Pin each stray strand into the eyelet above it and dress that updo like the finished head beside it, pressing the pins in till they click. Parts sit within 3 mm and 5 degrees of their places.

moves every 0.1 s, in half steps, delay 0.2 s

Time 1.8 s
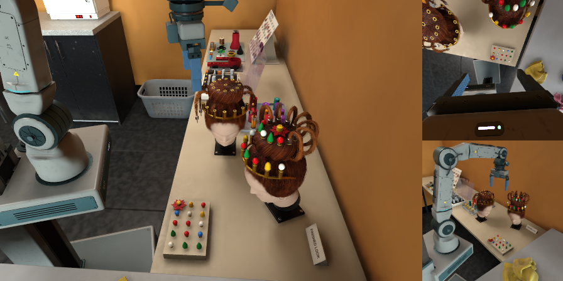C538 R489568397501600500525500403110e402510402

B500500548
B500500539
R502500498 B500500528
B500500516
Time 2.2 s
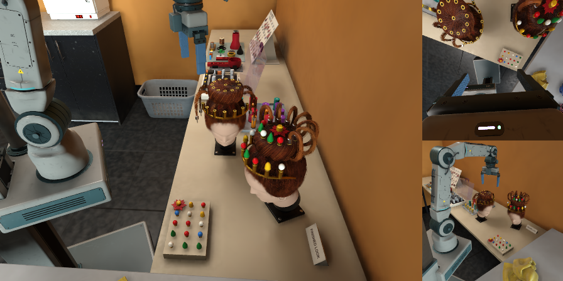C538 R488568417501600500541500409110e401510408

B501500507
R500500498 B505500511
B511500526
B519501545
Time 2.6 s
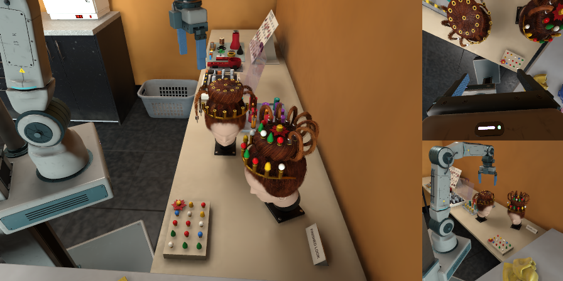C538 R487568423501600500545500411110e401510410

R501500504 B524501560
R501500504 B528502567
B529502568
R500500502 B528502566
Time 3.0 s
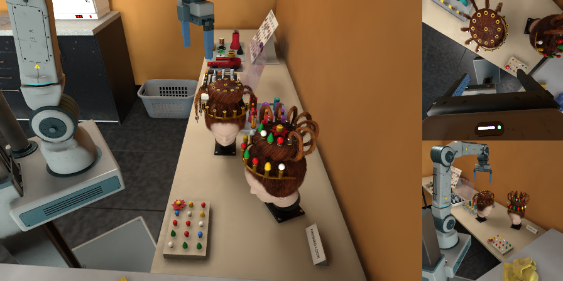C538 R490568442501600500557500418110e405510416

B525501558
B520501547
B513501532
R499498496 B506500516
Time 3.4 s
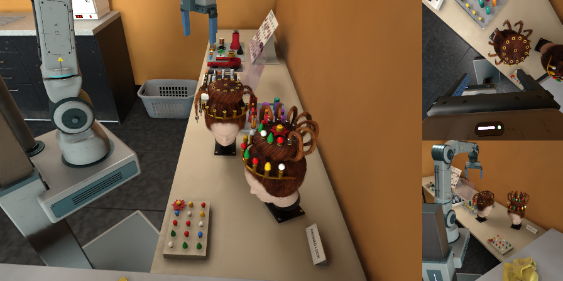C538 R490568470501600500571500430110e411510429

R499498494
hold
hold
hold
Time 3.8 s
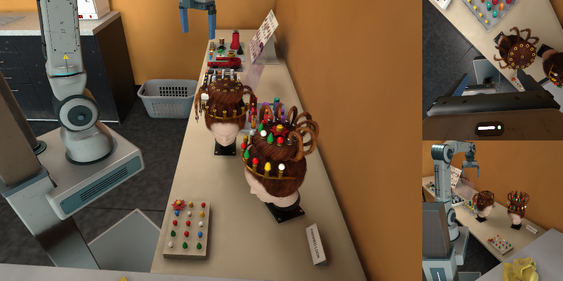C538 R489568476501600500574499433110e413510433

hold
R517512493502494500491
R536528484504486497470
R563546475505476495500
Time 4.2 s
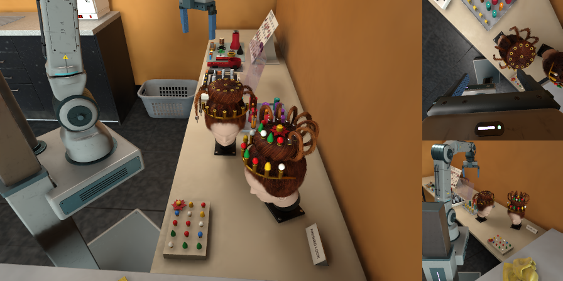C538 R489568476501600500574500433108e413510433

R580558470507464495481
R590564466511450494500
R590562466515440491484
R580554468519434493500
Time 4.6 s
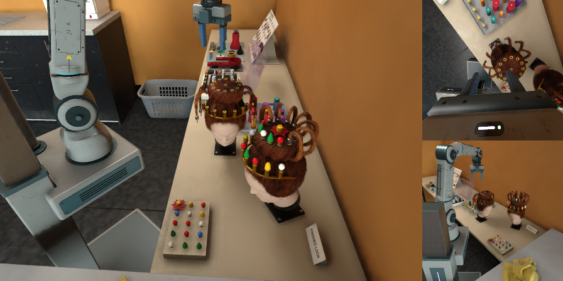C538 R503578471503600505587500451061e419511435

R572548471519432495486
R569544474520432497500
R563540475518430499497
R560540473519430503500
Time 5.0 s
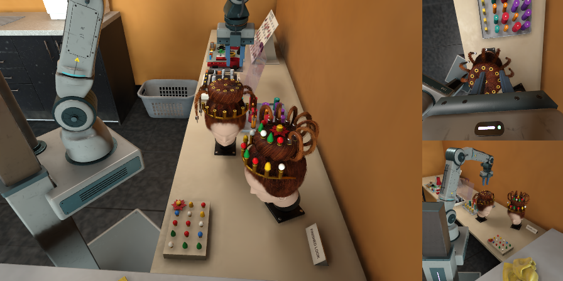C538 R520590464501598519600500498031e434516435

R560544471519432505500
R560550469517432507500
R557556468516432509500
R553570468514434512500
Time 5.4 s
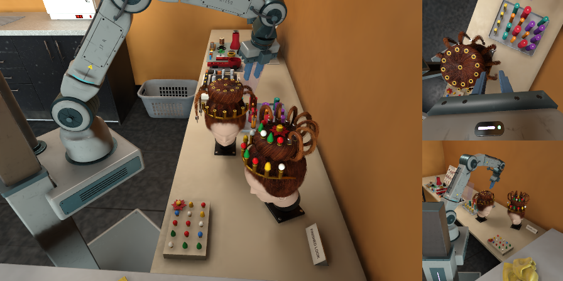C538 R534599458485594529588500547028e454527431

R547586469512438512500
R525598479510448510500
R503600491506460509500
R486580500503472506500
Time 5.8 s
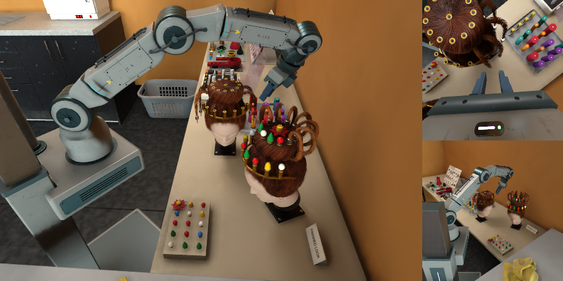C538 R545615452463589526557500582028e477551428

R485556505503482504500
R489528504
R496510501500498500500
hold
